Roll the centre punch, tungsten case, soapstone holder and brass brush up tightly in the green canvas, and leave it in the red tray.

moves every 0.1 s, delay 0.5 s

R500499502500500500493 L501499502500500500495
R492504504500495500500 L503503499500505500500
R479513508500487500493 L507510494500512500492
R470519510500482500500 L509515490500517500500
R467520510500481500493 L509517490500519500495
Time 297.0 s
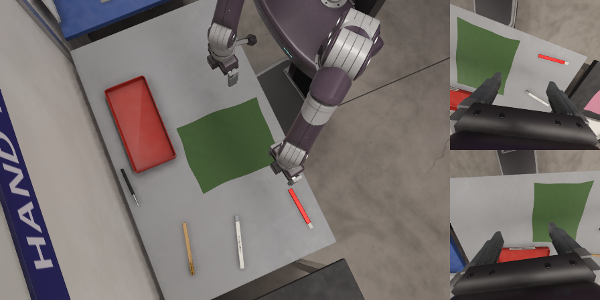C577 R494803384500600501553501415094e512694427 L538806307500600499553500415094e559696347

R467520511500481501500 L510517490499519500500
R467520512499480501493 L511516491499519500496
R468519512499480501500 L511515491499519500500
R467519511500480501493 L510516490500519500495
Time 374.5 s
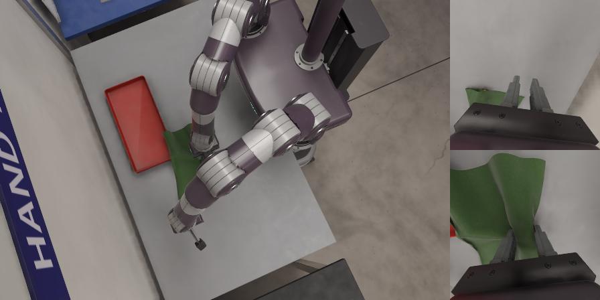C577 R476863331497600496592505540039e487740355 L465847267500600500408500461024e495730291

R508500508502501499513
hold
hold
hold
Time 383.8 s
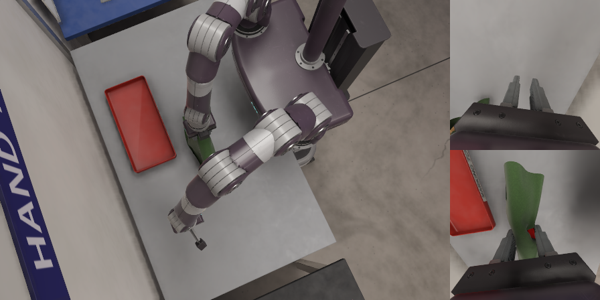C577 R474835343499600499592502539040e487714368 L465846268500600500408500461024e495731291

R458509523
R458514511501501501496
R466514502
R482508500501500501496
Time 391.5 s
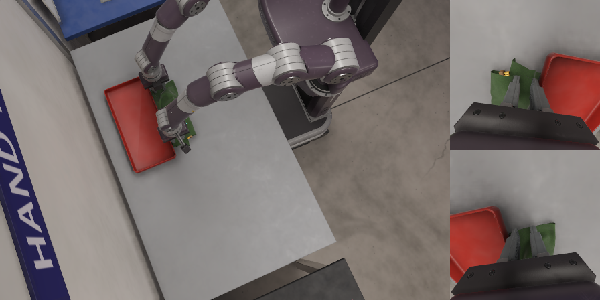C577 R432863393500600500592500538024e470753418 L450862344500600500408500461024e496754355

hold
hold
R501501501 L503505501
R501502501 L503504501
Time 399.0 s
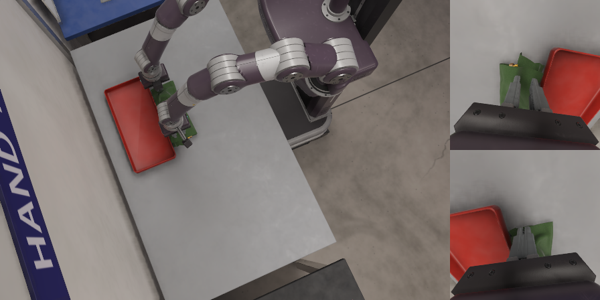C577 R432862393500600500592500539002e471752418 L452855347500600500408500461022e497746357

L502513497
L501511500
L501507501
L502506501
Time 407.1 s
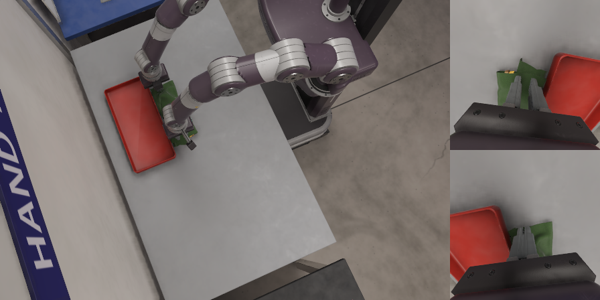C577 R432862393500600500592500539002e471752418 L454860346497600499408497461019e497748356

L502505501500500499500
L502505501
hold
hold
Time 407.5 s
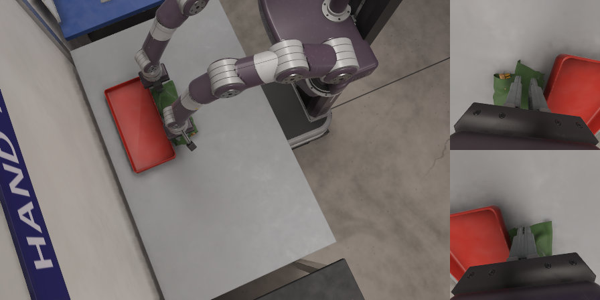C577 R433862393500600500592500539002e471752418 L453863346497600499408497461018e497750356

L502505500500500500491
L502505500500500500491
L501504500500500500495
hold
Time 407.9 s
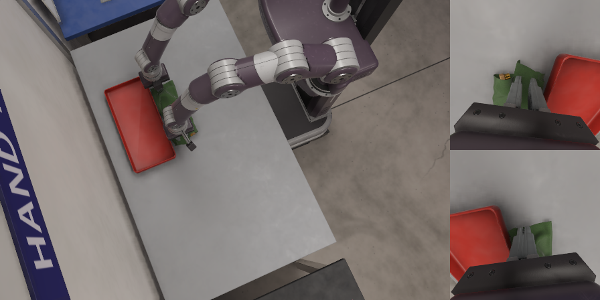C577 R433862393500600500592500539002e471752418 L453863346497600499408497461018e497751356

L500503500
hold
hold
hold
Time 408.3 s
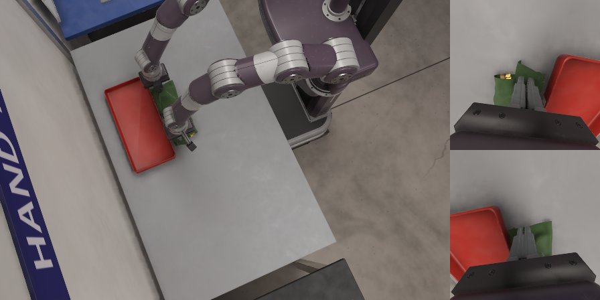C577 R433862393500600500592500539002e471752418 L454863346498600499408498461007e497751356

hold
hold
hold
hold
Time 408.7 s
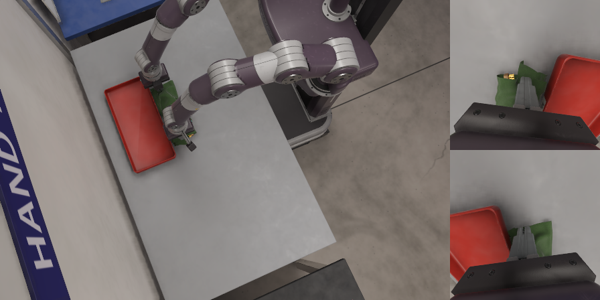C577 R433862393500600500592500539002e471752418 L454863346498600499408498461000e497752356

hold
hold
hold
hold
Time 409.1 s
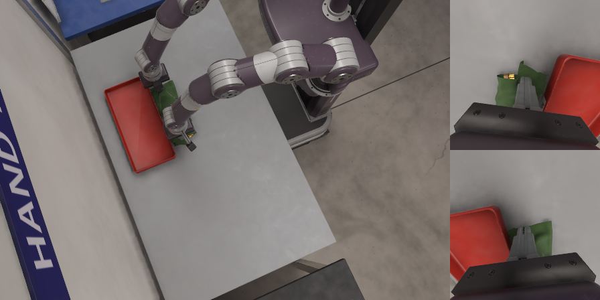C577 R433862393500600500592500539002e471752418 L454863346498600499408498461000e497752356

hold
hold
hold
hold
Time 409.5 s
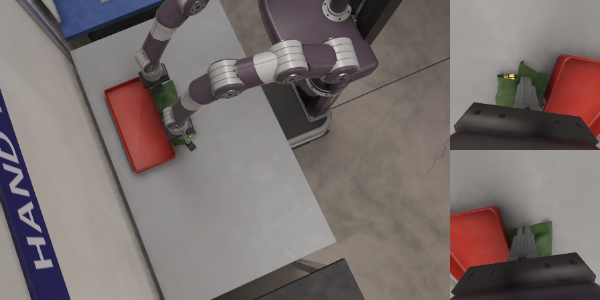C577 R433862393500600500592500539002e471752418 L454863346498600499408498461000e497752356

hold
hold
hold
hold
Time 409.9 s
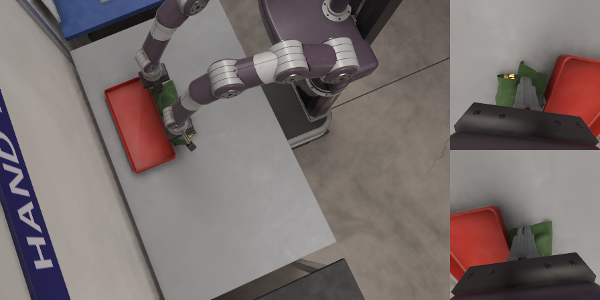C577 R433862393500600500592500539002e471752418 L454863346498600499408498461000e497752356

hold
hold
hold
hold
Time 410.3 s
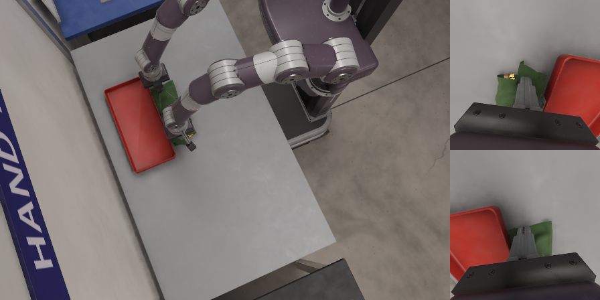C577 R433862393500600500592500539002e471752418 L454863346498600499408498461000e497752356

hold
hold
hold
hold
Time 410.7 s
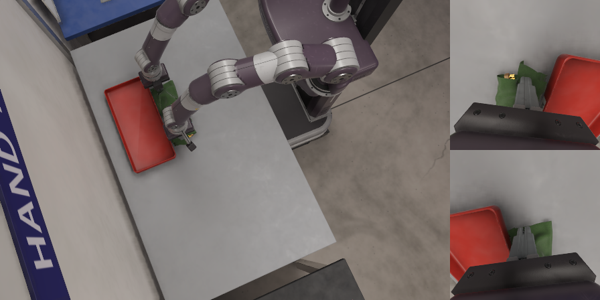C577 R433862393500600500592500539002e471752418 L454863346498600499408498461000e497752356

hold
hold
hold
hold
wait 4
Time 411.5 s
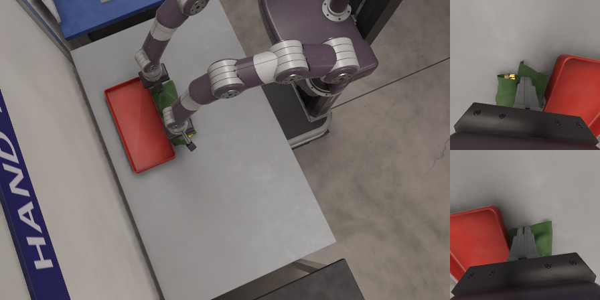C577 R433862393500600500592500539002e471752418 L454863346498600499408498461000e497752356

hold
hold
hold
hold
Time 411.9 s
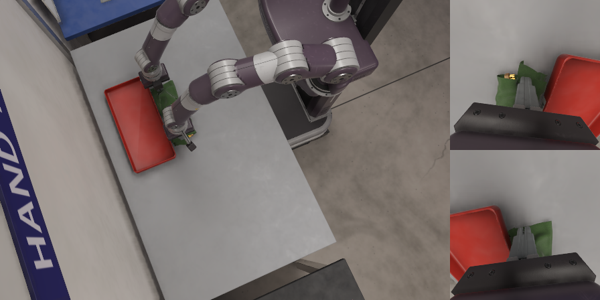C577 R433862393500600500592500539002e471752418 L454863346498600499408498461000e497752356

hold
hold
hold
hold
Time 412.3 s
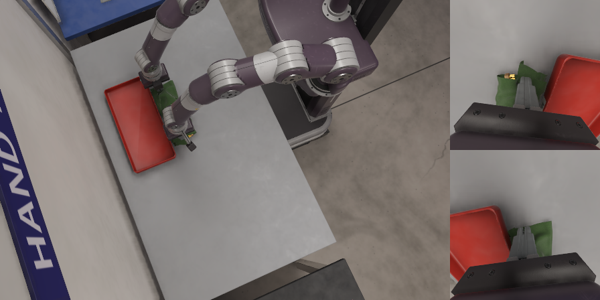C577 R433862393500600500592500539002e471752418 L454863346498600499408498461000e497752356

hold
hold
hold
hold
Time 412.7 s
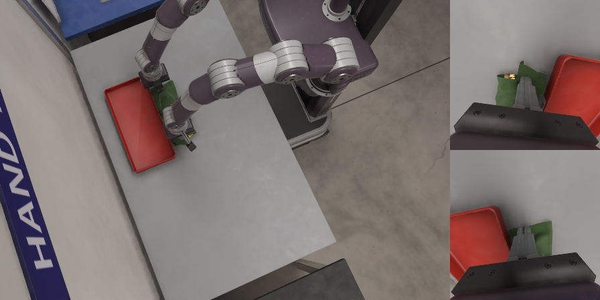C577 R433862393500600500592500539002e471752418 L454863346498600499408498461000e497752356

hold
hold
hold
hold
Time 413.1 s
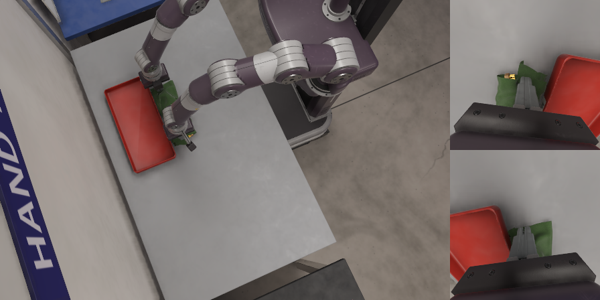C577 R433862393500600500592500539002e471752418 L454863346498600499408498461000e497752356

L501496500
L502488500500500500515
L507484499
L515484498500500499532
L521488496
L523491495501500498500
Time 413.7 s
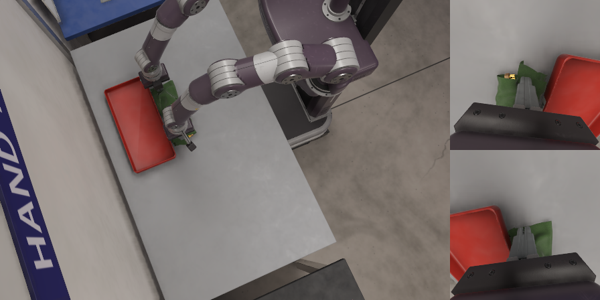C577 R433862393500600500592500539002e471752418 L454863346498600499408498461000e497752356

L516495497
L507498499500500499500
hold
hold
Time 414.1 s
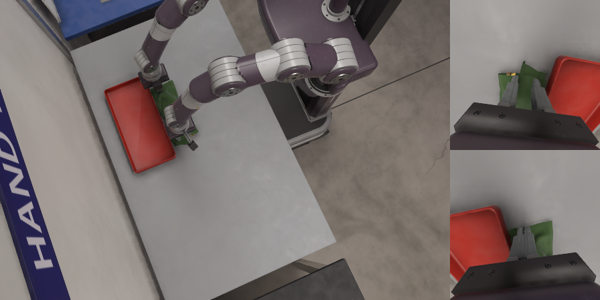C577 R432862393500600500592500539002e471752418 L456859346498600499408498461038e498746356

L493500502500500500494
L486502503500500500487
L482503503
L483504503
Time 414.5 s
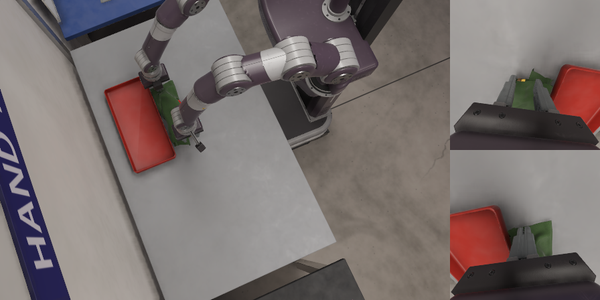C577 R433862393500600500592500539002e471752418 L462856344500600500408500461038e500741354

L489507502
L497511501
L501511500
L501508500
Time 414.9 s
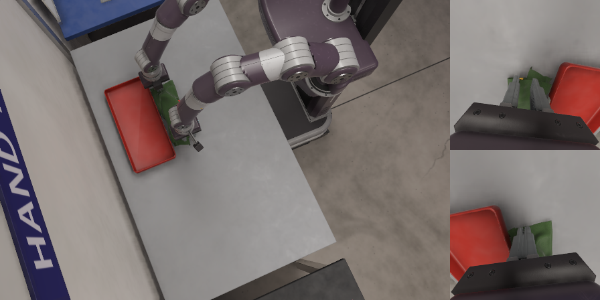C577 R433862393500600500592500539002e471752418 L460857345500600500408500461025e499743355

L502507501
L502508501
L502507501
L500502500
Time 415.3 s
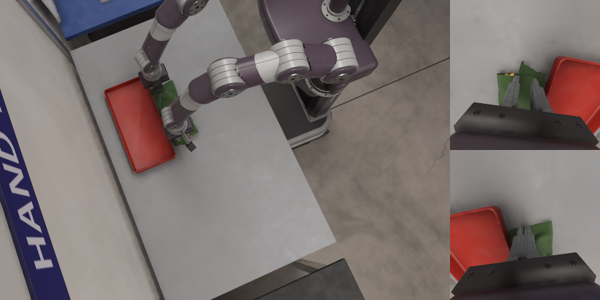C577 R432862393500600500592500539002e471752418 L455860345501600500408501461025e497749356

L501502500
L501503500
hold
hold
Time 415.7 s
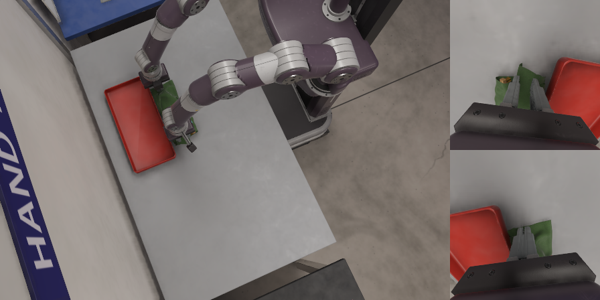C577 R433862393500600500592500539002e471752418 L455863345501600500408501461024e497752355

L501503501500500500490
L501503501500500500490
L502503500500500500490
L501503500499500500492
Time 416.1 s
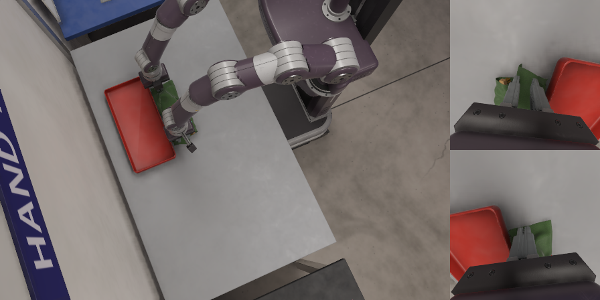C577 R433862393500600500592500539002e471752418 L455863345500600500408500461024e497752355

L501502500499500500493
hold
hold
hold
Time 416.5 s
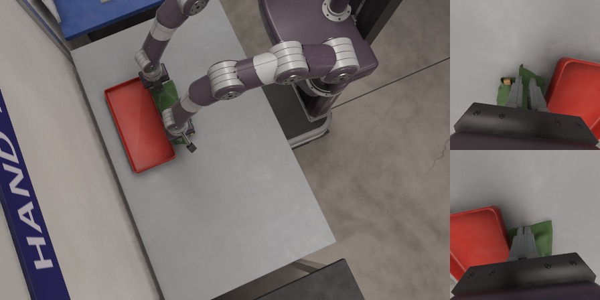C577 R433862393500600500592500539002e471752418 L455863345500600500408500461015e497752355

hold
hold
hold
hold
